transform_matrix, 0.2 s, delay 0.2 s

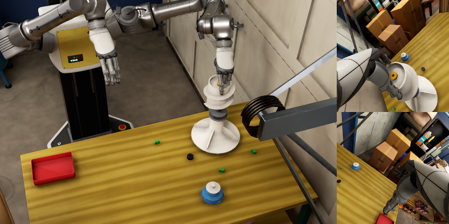R 613 12 528, 0 0 -100, 100 0 0, 104, tips 9 -10 133, 25 112 135, 7 113 135, -11 113 131. L 613 445 336, 0 0 -100, -97 26 0, 62, tips 10 4 135, 16 -99 136, 7 -49 68, -11 -46 60. Base. Camera 1828 -244 1544, -66 26 -70, 35 94 1
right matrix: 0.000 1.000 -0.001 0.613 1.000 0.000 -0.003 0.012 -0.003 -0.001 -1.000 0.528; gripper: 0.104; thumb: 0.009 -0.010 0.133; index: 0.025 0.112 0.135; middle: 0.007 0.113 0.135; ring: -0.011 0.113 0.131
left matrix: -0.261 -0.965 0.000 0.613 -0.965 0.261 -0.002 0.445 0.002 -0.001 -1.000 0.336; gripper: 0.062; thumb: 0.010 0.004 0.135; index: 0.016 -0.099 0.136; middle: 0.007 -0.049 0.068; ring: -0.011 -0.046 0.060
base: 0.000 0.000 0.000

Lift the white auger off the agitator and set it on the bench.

right matrix: 0.000 1.000 -0.001 0.615 1.000 0.000 -0.001 0.011 -0.001 -0.001 -1.000 0.527
left matrix: -0.261 -0.965 0.000 0.663 -0.965 0.261 0.000 0.368 0.000 0.000 -1.000 0.311; gripper: 0.047; thumb: 0.009 -0.011 0.137; index: 0.017 -0.082 0.136; middle: 0.007 -0.048 0.068
